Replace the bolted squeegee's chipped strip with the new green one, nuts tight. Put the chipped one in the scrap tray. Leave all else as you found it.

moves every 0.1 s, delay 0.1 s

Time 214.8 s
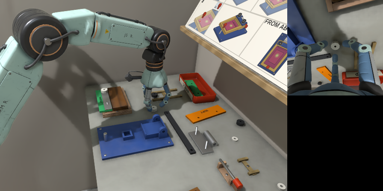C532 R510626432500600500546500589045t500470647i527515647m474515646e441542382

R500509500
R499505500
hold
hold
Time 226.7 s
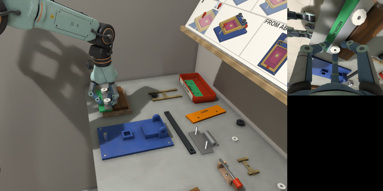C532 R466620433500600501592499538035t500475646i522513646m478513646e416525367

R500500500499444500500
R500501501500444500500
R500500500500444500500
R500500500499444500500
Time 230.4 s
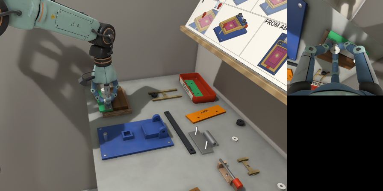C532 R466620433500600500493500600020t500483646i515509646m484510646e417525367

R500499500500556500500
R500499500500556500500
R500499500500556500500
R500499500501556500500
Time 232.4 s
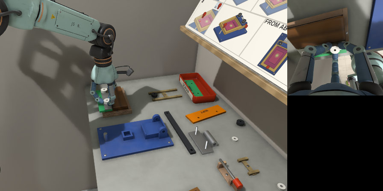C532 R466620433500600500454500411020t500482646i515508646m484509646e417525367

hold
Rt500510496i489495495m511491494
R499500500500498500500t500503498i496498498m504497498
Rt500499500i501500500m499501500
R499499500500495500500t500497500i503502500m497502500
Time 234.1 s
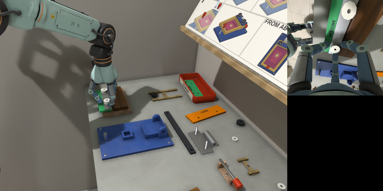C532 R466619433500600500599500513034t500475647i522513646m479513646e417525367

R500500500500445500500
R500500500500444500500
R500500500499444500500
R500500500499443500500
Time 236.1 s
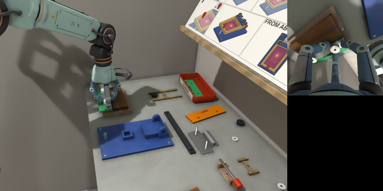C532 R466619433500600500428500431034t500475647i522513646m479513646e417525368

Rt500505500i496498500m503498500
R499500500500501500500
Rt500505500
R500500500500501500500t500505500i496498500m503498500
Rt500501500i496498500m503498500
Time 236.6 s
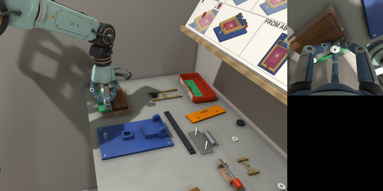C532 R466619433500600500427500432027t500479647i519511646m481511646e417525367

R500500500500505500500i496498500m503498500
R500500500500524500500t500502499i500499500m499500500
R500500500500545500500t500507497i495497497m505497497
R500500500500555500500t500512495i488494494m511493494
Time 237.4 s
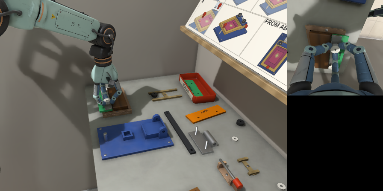C532 R466620433500600500406500534020t500482646i515509646m484510645e417525368

R499499500500556500500
R500499500500555500500
R500499500500555500500
R499499500500556499500
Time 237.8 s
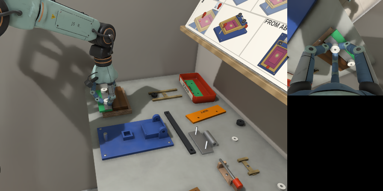C532 R466620433500600500463500593020t500482646i515509646m484510646e417525368

R499499500501556499500
R500499500501555500500
R500500500500556500500
R500500500500557500500
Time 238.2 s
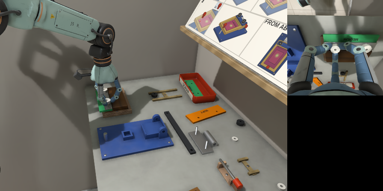C532 R466620433500600500545500589020t500483646i515509646m484510646e417525368

R500499500501555500500
R500499500501555500500
R500499500500555500500
R500499500500555500500
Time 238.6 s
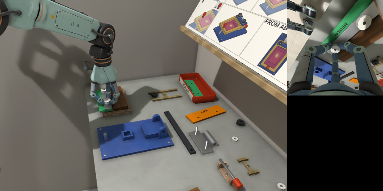C532 R466620433500600500597500526020t500483646i515509646m484510646e417525368

R500500500500556500500
R500500500500555500500
R500499500500556499500
R500499500501556499500
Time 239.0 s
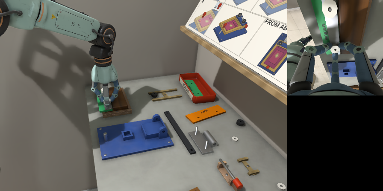C532 R466620433499600500589500454020t500483646i515509646m484510646e417525368

R500499499501556500500
R500499499500556500500
R500499500500556500500
R500499500500555500500
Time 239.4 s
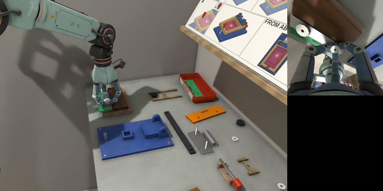C532 R466620433500600500523500403020t500483646i515509646m484510646e417525367

R500499500500552500500
R500500500500531500500
R500500500500511500500
R499499500500502500500
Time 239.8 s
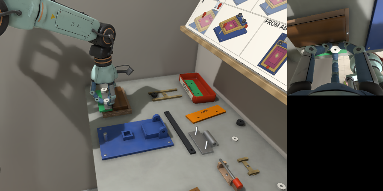C532 R466620433500600500456500410020t500483646i515509646m484510646e417525368

hold
hold
Rt500510496i489492494m511493495
R500499500500499500500t500503498i496497498m504498498
Rt500499500i501501500m499501500
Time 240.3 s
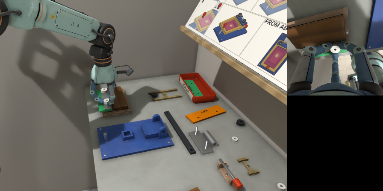C532 R466620433500600500455500411020t500482647i516509646m484510646e417525367

R500500500500495500500t500497500i503502500m497502500
R500500500500476500500t500495500i504503500m496502500
R500499500500455500500t500493500i505502500m494503500
R500499500500447500500t500495500m497501500
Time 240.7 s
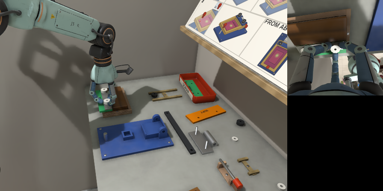C532 R466619433500600500480500402028t500478647i519511646m481512646e417525367

R500500500500446500500t500498500m498501501
R500500500499445500500
R500500500499445500500
R500500500500444500500
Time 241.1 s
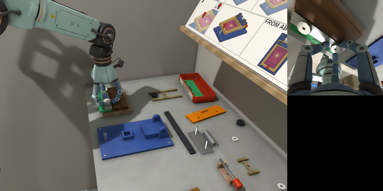C532 R466619433500600500559500419035t500475647i522513646m478513647e417525368

R500500499500445500500
R500500499500443500500
R500500500500444500500
R500500501500444500500
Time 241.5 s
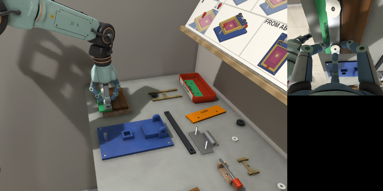C532 R466619433500600500598500480035t500475647i522513646m478513647e416525367

R500500501499445500500
R500500500499444500500
R500500500500444501500
R500500500500444501500
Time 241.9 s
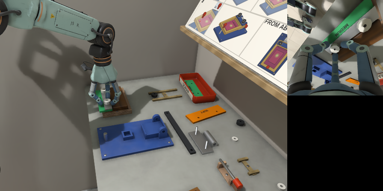C532 R466619433500600500573500568035t500475647i522513646m478513647e417525367

R500501500500444500500
R500500500500444499500
R500500500499445500500
R500500500499444500500
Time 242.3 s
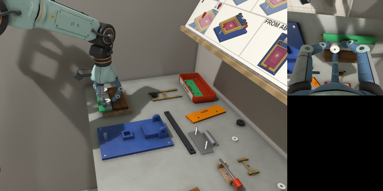C532 R466619433500600500497500600035t500475647i522513646m478513647e417525368

R500500500500445500500
R500500499500443500500
R500500500500444500500
R500500500500445500500
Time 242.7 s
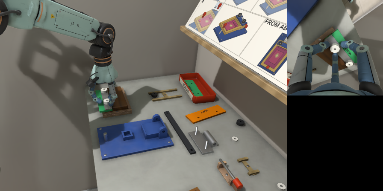C532 R466619433500600500430500571035t500475647i522513646m478513647e417525367

R500500500500444500500
R500500500500445500500
R500500500499444500500
R500500500499444500500
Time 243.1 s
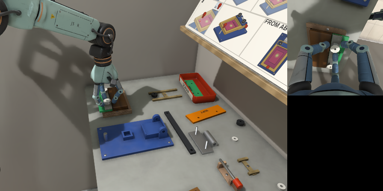C532 R466619433500600500401500485035t500475647i522513646m478513647e417525368

R500500500500448500500
R500500500501468500500
hold
R500500500500498500500
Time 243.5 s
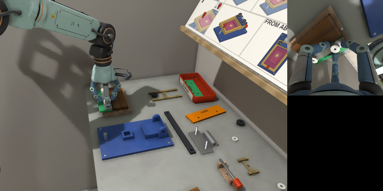C532 R466619433500600500427500431035t500475647i522513646m478513647e417525367

hold
hold
R500500500500501500500t500505500i496498500m505497500
hold
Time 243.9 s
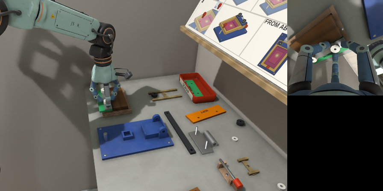C532 R466619433500600500428500431035t500475647i522513646m478513647e417525367

R500500500500501500500t500505500i496498500
Rt500505500i496498500m505497500
R500500500500501500500t500505500i496498500m505497500
R500500500500505500500t500500499i496498500m505497500
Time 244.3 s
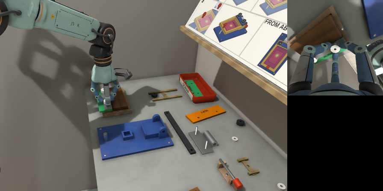C532 R466619433500600500427500432025t500480647i518510647m483510647e417525367

R499500500500524500500t500504498i497498498m504497497
R500500500500545500500t500509496i490495495m510494494
R500500500500554500500t500514494i484492491m515491490
R500500500500556500500t500514493i483492491m516490490
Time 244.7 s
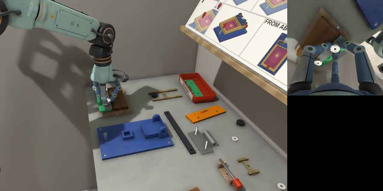C532 R466619433500600500408500462022t500481647i517509646m485509647e417525367

R499500500500555500500
R499499500500555500500t500513494
R500499500500556500500
R500499500500556500500
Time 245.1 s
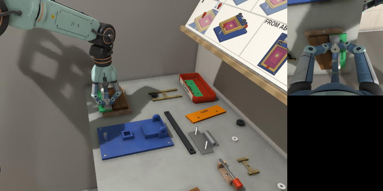C532 R466619433500600500415500553020t500482646i516508646m485509646e417525368

R499499500500556500500
R499500500500556500500
R500500500500556500500
R500499500500555500500
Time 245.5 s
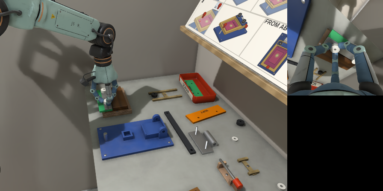C532 R466619433500600500474500596020t500482646i516508646m485509646e417525368

R500499500501556500500
R500499500501557500500
R500499500500555500500
R500499500500555500500
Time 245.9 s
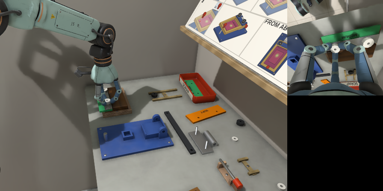C532 R466619433500600500563500577020t500482646i516509646m485509646e417525368

R500500500500556500500
R500500500500557500500
R500499500500556500500
R500499500500556499500
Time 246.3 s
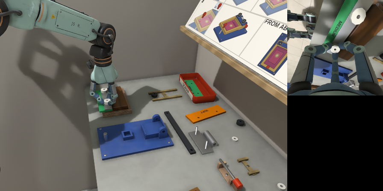C532 R466620433499600500600501504020t500482646i516509646m485509646e417525368

R500499500500555499500
R499499500501555500500
R500499500501556500500
R500500500500556500500
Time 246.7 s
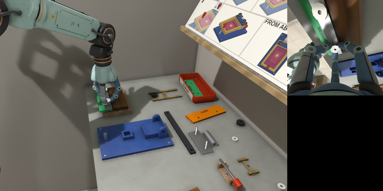C532 R466619433500600500577500436020t500482646i516509646m485509646e417525367

R500500500500556500500
R500499500500556499500i484494492m516489491
R500499500500556499500
R500499500500551500500
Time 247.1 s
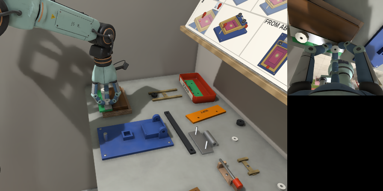C532 R466619433500600500493500400020t500482646i516509646m485509646e417525368

R500500499500533500500
R499500499500511500500
R499499500
R500499500500500500500
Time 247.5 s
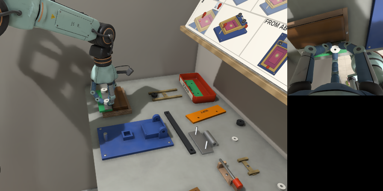C532 R466620433500600500454500411020t500482646i516509646m484509647e417525368

Rt500510496i488494494m512492493
Rt500503499i496498498m504497498
R499499500500499500500t500499500i501501500m499500500
Rt500497500i503502500m497502500
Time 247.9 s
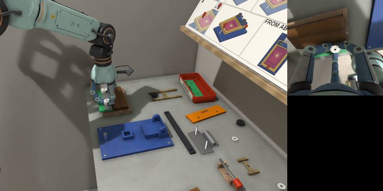C532 R466619433500600500455500411022t500481647i517510646m484509647e417525367

R500500500500495500500t500495500i504502500m496503500
R500500500500476500500t500494500i505503500m494504500
R500500500500457500500t500496500i503502500m496503500
R500500500500447500500m498501500
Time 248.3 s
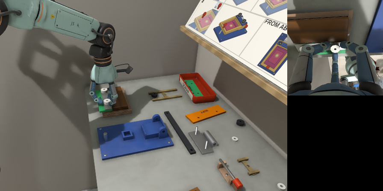C532 R466619433500600500488500401034t500475647i521512646m478512647e417525367

R500500500500446500500
R500500500500447500500
R500500500500447500500
R500500500500446500500
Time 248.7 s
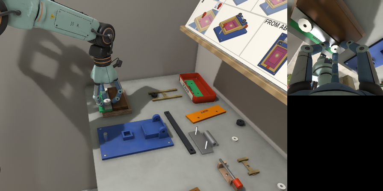C532 R466619433500600500556500417034t500475647i522513646m478513647e416525367

R500500500499446500500
R500500500499447500500
R500500500500446500500
R500500500500445500500
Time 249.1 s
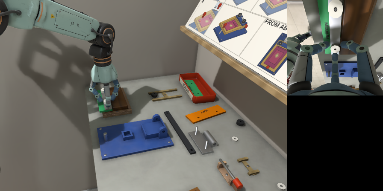C532 R466619433500600500600500495034t500475647i522513646m478512647e416525367

R500500500500446500500
R500500500499446501500
R500500500499446500500
R500500500500446500500
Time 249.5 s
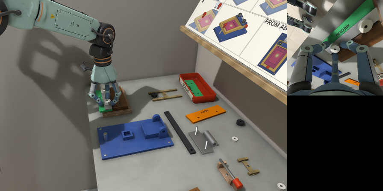C532 R466619433500600500572500569034t500475647i522513646m478512647e417525367

R500500500500445500500
R500500500500447500500
R500500500499445500500
R500500500499446500500
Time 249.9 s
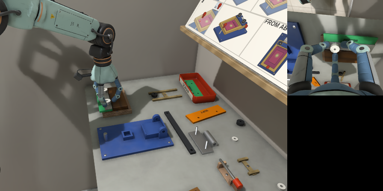C532 R466619433500600500509500600034t500475647i522513646m478512647e416525367

R500500500500445500500
R500500500500446500500
R500500500500446500500
R500500500499445500500
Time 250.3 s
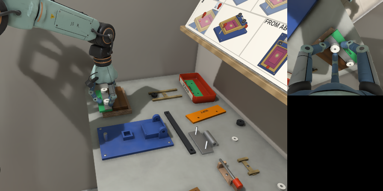C532 R466619433500600500425500566034t500475647i522513646m478512647e417525367

R500500500499446500500
R500500500500446500500
R500500500500446500500
R500500500500445500500
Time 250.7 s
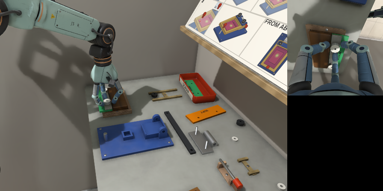C532 R466619433500600500400500500034t500475647i522513646m478512647e417525368

R500500500500450500500
R500500500500468500500
R500500500500489500500
hold
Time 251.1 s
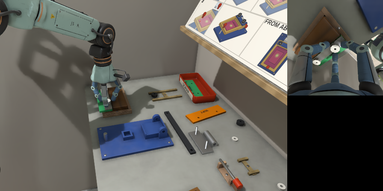C532 R466619433500600500416500445034t500475647i522513646m478512647e417525367

hold
Rt500505500i497498501m505497500
R500500500500501500500
Rt500505500i496498500
R500500500500501500500t500505500i495497500m505497500
